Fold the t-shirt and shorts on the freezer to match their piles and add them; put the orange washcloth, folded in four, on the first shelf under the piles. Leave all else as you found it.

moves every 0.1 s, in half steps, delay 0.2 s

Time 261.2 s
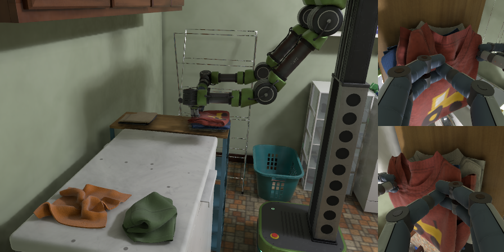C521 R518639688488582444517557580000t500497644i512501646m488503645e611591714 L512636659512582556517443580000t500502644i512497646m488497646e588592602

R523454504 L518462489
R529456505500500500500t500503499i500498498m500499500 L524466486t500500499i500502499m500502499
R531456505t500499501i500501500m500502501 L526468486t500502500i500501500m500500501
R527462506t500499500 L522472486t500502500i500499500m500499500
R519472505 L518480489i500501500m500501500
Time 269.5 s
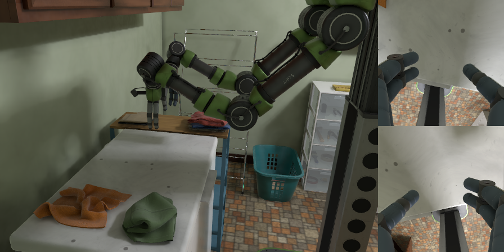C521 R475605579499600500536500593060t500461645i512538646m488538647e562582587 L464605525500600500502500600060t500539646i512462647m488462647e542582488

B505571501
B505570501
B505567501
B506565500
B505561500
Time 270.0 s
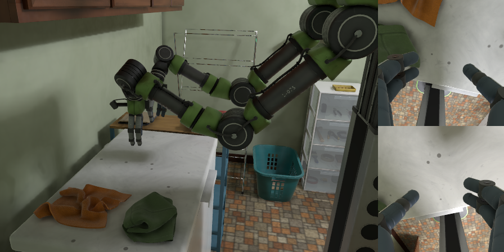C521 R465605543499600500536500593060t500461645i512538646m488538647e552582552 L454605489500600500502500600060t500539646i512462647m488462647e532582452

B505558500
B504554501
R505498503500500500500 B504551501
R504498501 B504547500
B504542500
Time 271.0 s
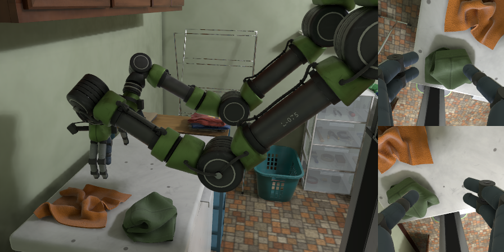C521 R451605496500600500536500593060t500461645i512538646m488538647e538582505 L440605442500600500502500600060t500539646i512462647m488462647e518582405

B501512500
B501507500
hold
hold
hold
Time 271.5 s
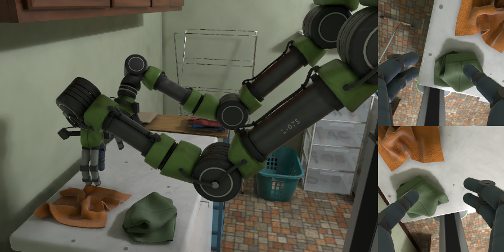C521 R449605490500600500536500593060t500461645i512538646m488538647e536582499 L439605436500600500502500600060t500539646i512462647m488462647e517582400

hold
hold
hold
R507500505 L509508505t500495500i500505500m500505500
R512500514 L516520514500498500500
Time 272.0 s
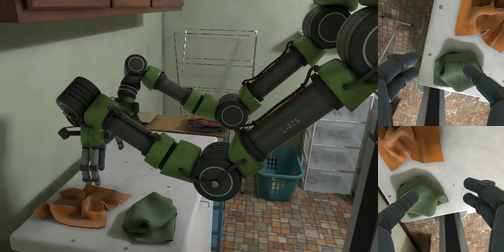C521 R449605491499600500536500593060t500461645i512538646m488538647e536582499 L439605437500600500502500600060t500539646i512462647m488462647e517582400

R521502527 L527538526500496500500t500495500i500505500m500505500
R528502534 L534550533500494500500t500495500i500505500m500505500
R531504540500502500500 L537556539500494500500t500498500i500501500m500501500
R531504542 L539558538500494500500t500494499i500504500m500504500
R531506540 L539558538500494500500t500498500
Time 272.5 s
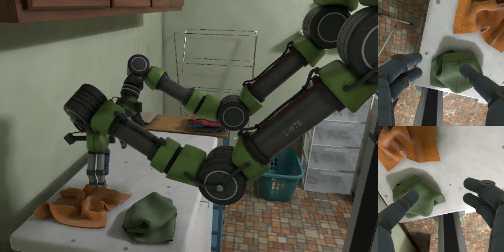C521 R453606495499600500536500593060t500461645i512538646m488538647e539584502 L443612441500600500499500600048t500533646i512468647m488468647e522587401

R531504540 L539560538500494500500t500495499i500504500m500504500
R531506540 L537560539500494500500t500501500i500501500m500501500
R531504542500502498500 L536560537500494500500t500501500
R534506547500504498500 L533560531
R537508553500508500500 L526560522
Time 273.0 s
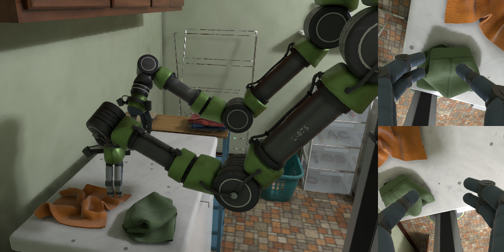C521 R459607504499600500537500593060t500461645i512538646m488538647e544587505 L450625450500600500495500600041t500529645i512471647m488471647e531592403

R540510560500510500500 L521560515
R541510562500512500500 L516558510
R535510555500510500500 L513550506
R527506542502508500500 L511538504
R516502524 L507522503
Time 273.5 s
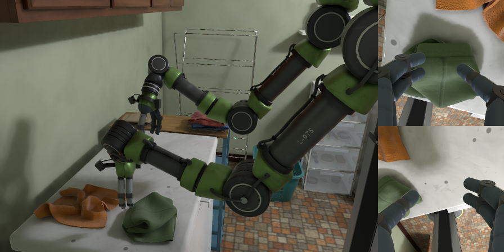C521 R467609517500600499543501590060t500461645i512538646m488538647e550591510 L455639454500600500493501600042t500530645i512471647m488471647e536595403

R509500509
hold
hold
hold
hold
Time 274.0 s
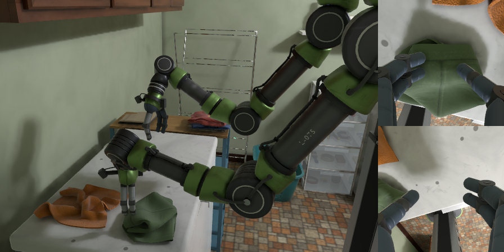C521 R469610521500600500545500589060t500461645i512538646m488538647e551591511 L456643455500600500493500600042t500530645i512471647m488471647e536595403

hold
hold
L502496498
hold
R502498498
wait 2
L502506500
L504512499
L504522499500498502500
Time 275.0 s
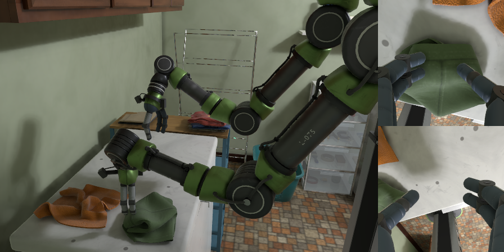C521 R469610521500600500545500589060t500461645i512538646m488538647e551591511 L456643455500600500493500600042t500530645i512471647m488471647e536595403

L504528497
L502532498
L502532500
L502526500
L502520500
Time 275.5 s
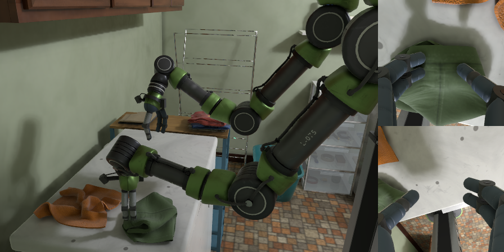C521 R469610521500600500545500589060t500461645i512538646m488538647e551591511 L456649455500600500493500600042t500530645i512471647m488471647e537596403

L502512500
hold
hold
hold
L500500498
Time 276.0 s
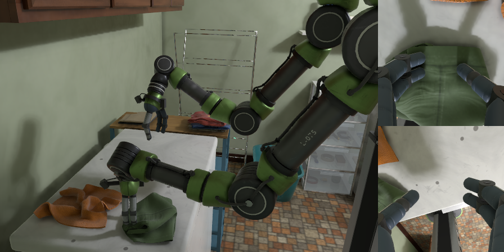C521 R469610521500600500545500589060t500461645i512538646m488538647e551591511 L456652455500600500493500600042t500530645i512471647m488471647e538596403

L500502498
L500506498
L500508498502500500500
L498508498
L498506498
L500504500
hold
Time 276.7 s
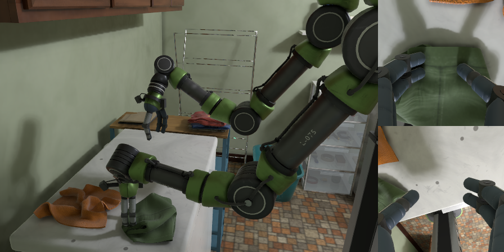C521 R469610521500600500545500589060t500461645i512538646m488538647e551591511 L456653455500600500493500600042t500530645i512471647m488471646e537595403

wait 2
Lt500495500i500505500m500505500
hold
Lt500495500i500505500
Lt500495500i500505500m500504500
Lt500495500i500505500m500504500
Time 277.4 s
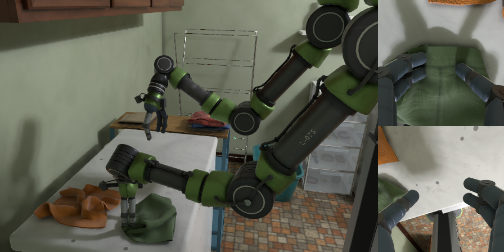C521 R469610521500600500545500589060t500461645i512538646m488538647e551591511 L455653455500600500493500600035t500527646i512475647m488474646e537595403

Lt500495500i500505500m500504500
Lt500495500i500505500m500504500
Lt500495500i500505500m500504500
Lt500495500i500505500m500504501
Lt500495500i500506500m500504501
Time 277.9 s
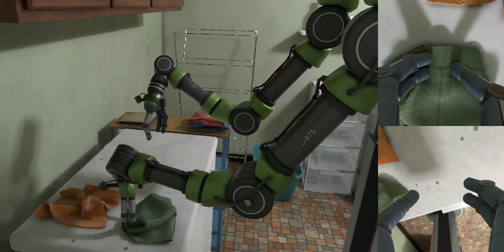C521 R469610521500600500545500589060t500461645i512538646m488538647e551591511 L456654455500600500493500600022t500519646i512481647m488479646e537595403

Lt500495500i500506500m500504501
Lt500494500i500506500m500506500
Lt500494500i500506500m500506500
Lt500494499i500507499m500506499
Lt500494499i500507499m500506499
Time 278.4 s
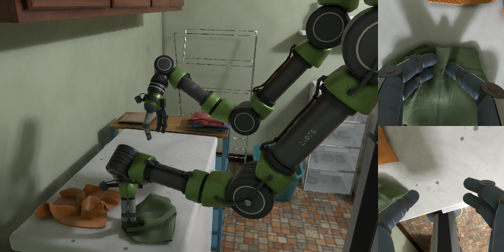C521 R469610521500600500545500589060t500461645i512538646m488538647e551591511 L456654455500600500493500600010t500513646i512488647m488484647e537595403

Lt500494499i500507499m500506499
Lt500494500m500505500
Lt500499500i500507499m500505500
Li500505499m500506500
Li500503498m500507499
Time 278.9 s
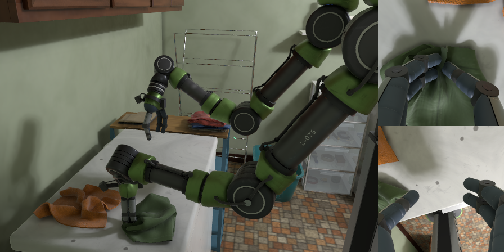C521 R469610521500600500545500589060t500461645i512538646m488538647e551591511 L456654455500600500493499600002t500510647i512492648m488490647e537595403

Lm500507499
Lm500508499
Lt500492497i500506498m500506498
Lt500484493i500513495m500511494
Lt500477488i500518492m500516491
Lt500476487i500520491m500518490
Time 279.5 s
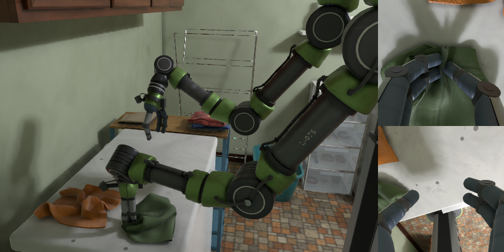C521 R469610521500600500545500589060t500461645i512538646m488538647e551591511 L456654455500600500493499600000t500510646i512494647m488494647e537595403

hold
hold
hold
Li500518490
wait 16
L502498498
L502494498
Re500488500 L502488498e494484503
Re504482499 L502480500e494476503
R502500498e508474497 L502472500e494466503
Re508472497 L502466500e494462503
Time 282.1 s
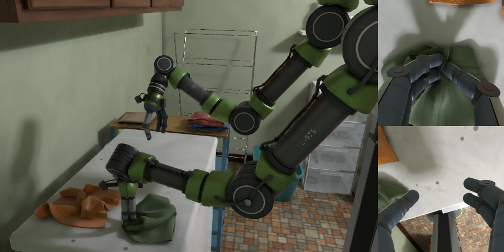C521 R469610521500600500545500589060t500461645i512538646m488538647e552590510 L455651455500600500493500600000t500510646i512495647m488494647e537594403

Re510468496 L502460498e494458503
Re510464496 L502456498e494454503
Re512460496 L502452498e494450503
Re512456496 L502448500e494446503
Re510454496 L502446500e494444503
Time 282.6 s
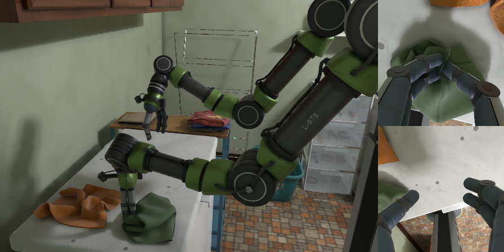C521 R469610521500600500545500589060t500461645i512538646m488538647e554583510 L455644455500600500493500600000t500510646i512495647m488494647e537585403

Re510454496 L502446500e494444503
Re508454497 L504446497e494444503
Re508452499 L504448497e494446501
R502498500e506454499 L502450498e494448501
Re504456499 L502454498e494450503
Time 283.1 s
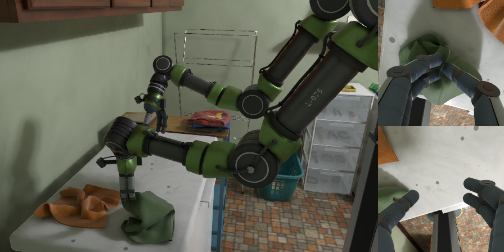C521 R469610521500600500545500589060t500461645i512538646m488538647e557573509 L456632455500600500493500600000t500510646i512495647m488494647e537574403

Re502460500 L502456500e494456503
Re502466500 L502462500e494460503
R502496498e500472500 L502468500e494468503
Re498478500 L502476498e494474503
L502482498e494482503
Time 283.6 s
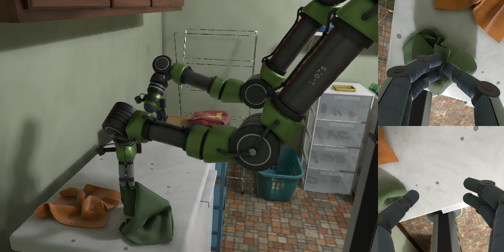C521 R469610521500600500545500589060t500461645i512538646m488538647e558565508 L456623455500600500493500600000t500509646i512495647m488494647e537565403

hold
hold
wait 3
L506486501500502502500
L512474502501502506500
L519458503502504512500
